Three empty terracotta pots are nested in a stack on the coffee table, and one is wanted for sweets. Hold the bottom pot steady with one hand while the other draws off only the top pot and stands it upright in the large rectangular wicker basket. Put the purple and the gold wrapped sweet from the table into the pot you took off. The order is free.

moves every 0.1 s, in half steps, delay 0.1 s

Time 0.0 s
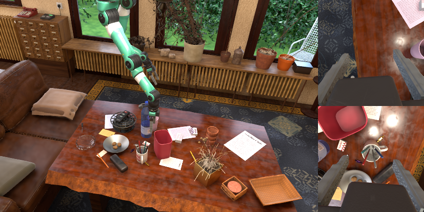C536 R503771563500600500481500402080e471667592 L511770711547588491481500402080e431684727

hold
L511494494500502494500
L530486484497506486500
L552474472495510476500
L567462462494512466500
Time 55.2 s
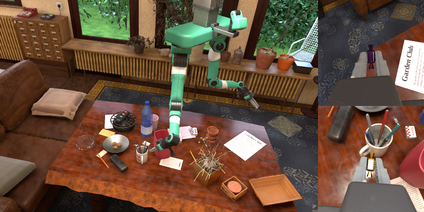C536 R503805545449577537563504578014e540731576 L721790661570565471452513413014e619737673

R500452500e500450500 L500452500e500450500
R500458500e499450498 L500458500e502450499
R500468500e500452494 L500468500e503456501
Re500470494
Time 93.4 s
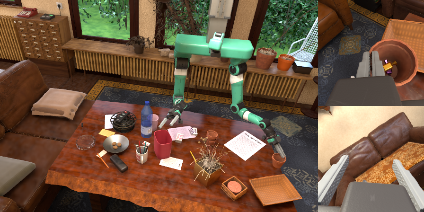C536 R519748539451502413429558541080e552771648 L725805530546560435416506446003e662769622

B543494442
B534496454
B523498468
B512499484
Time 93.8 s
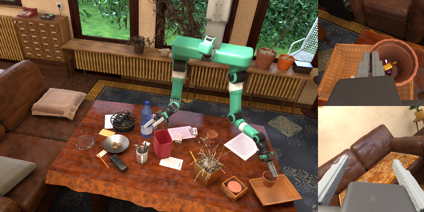C536 R493748537435502424438558554080e546771638 L693805490533560427407506463003e649769590

hold
hold
hold
hold
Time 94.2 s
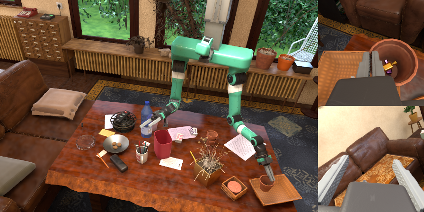C536 R491748537434502425439557555080e545771638 L691806487532560427407506464003e648769589

hold
hold
L503502501
L512512504499496503500
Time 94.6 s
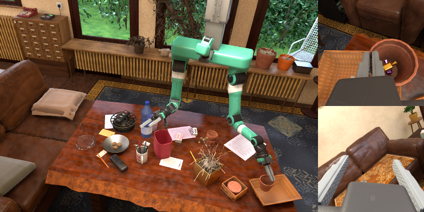C536 R491748537434502425439558555080e545771638 L691806487532560427407506464003e648769589

L528528511500492506500
L543546518500486511500
L555558527500482513500
L557560532499482513500
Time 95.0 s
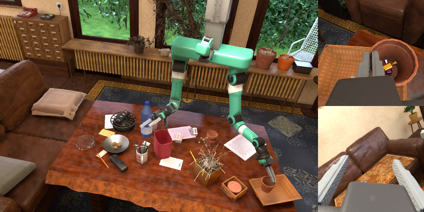C536 R491748537434502425439558555080e545771638 L698813490534561429409501458003e650768589

L555558533500482513500
L545548530500484511500
L535536525499486509500
L519520516
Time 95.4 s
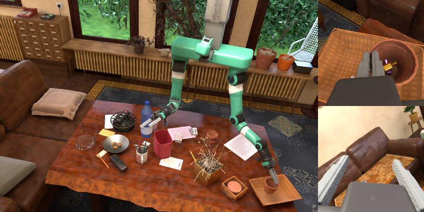C536 R491748537434502425439558555080e545771638 L706822495536564432414494449003e653768588

L509508507501496502500
hold
hold
hold
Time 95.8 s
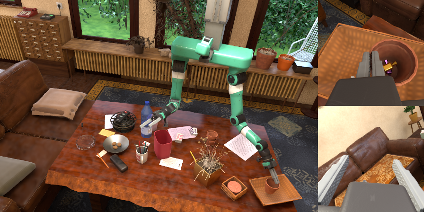C536 R491748537434502425439558555080e545771638 L707823496537564433415494447003e653767588

L499516498
L499532498
L499542498
L499538498
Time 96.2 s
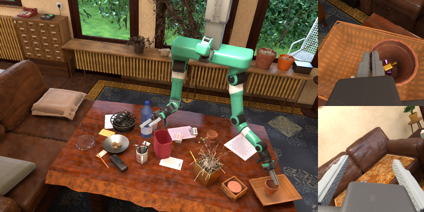C536 R491748537434502425439558555080e545771638 L707828496537564433415494447003e654767586

L499530498
L500522500
L500516500
L500514500
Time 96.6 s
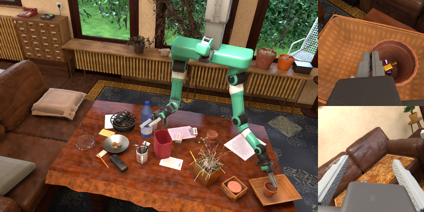C536 R491748537434502425439558555080e545771638 L707833496537564433415494447003e656766584

hold
L500504500500500500531
hold
L500500500
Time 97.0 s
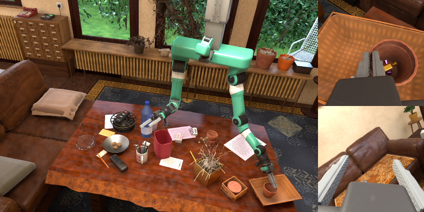C536 R491748537434502425439558555080e545771638 L707834496537564433415494447019e656765584

hold
hold
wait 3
L500478500
L502452499498500501540
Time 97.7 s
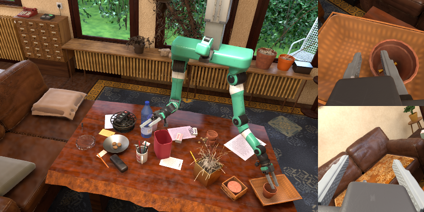C536 R491748537434502425439558555080e545771638 L707834496537564433415494447034e656765584

L503428497495500498540
L506416493490500495540
L508398488481500488540
L510380488472500483530
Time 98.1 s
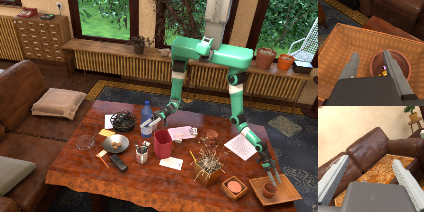C536 R491748537434502425439558555080e545771638 L708821495538561430415493448057e653768589

L507372491469500480500
L505374496467500480500
L502394499472500483500
L499418503478498487500
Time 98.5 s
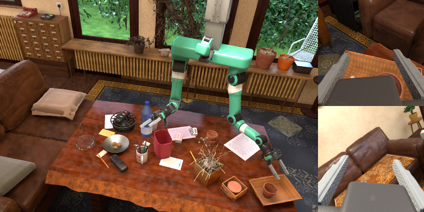C536 R491748537434502425439558555080e545771638 L709801494544545422415493449080e650769594

L499452503486498492500
hold
L500494500
hold
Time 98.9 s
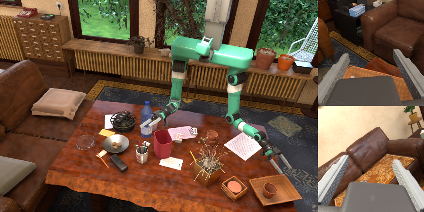C536 R491748537434502425439558555080e545771638 L709790494547534418415493448080e648770597

hold
hold
hold
hold
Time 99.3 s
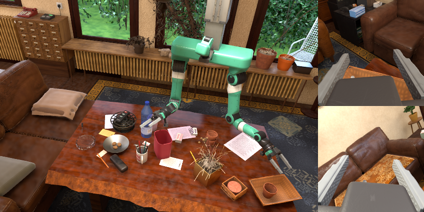C536 R491748537434502425439558555080e545771638 L709790494547534418415493448080e648770597

hold
hold
hold
hold
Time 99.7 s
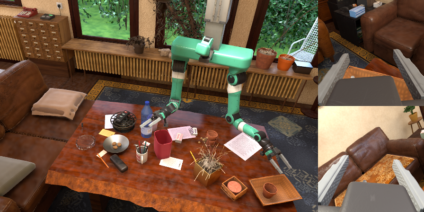C536 R491748537434502425439558555080e545771638 L709790494547534418415493448080e648770597

done
